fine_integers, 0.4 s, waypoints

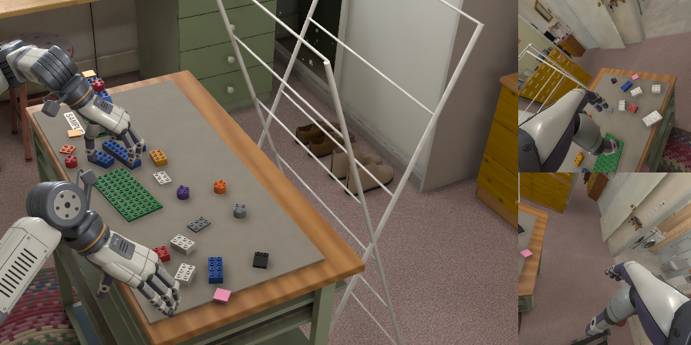R 615 -107 295, 0 0 -100, 100 0 0, 96, tips 15 -12 123, 21 106 124, 4 106 125, -13 107 122, -28 104 102. L 470 309 257, 0 0 -100, -100 -2 0, 65, tips 15 -6 124, 24 -85 126, 6 -87 125, -10 -40 66, -22 -39 60. Base. Camera 855 -947 1214, -5 79 -61, 100 9 4
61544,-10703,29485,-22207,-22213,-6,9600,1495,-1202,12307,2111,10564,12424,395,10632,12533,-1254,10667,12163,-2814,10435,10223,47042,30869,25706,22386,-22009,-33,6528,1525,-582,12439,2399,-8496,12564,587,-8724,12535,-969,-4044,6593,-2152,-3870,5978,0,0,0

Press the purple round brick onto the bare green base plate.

61549,-10677,29482,-22209,-22216,3,9600,1492,-1200,12307,2112,10562,12425,393,10631,12533,-1256,10666,12164,-2816,10434,10224,50709,37154,19019,22214,-22209,2,4420,1523,-1705,12442,2401,-7425,12554,587,-7586,12534,-970,-4051,6577,-2139,-3869,5971,2,-1,-5
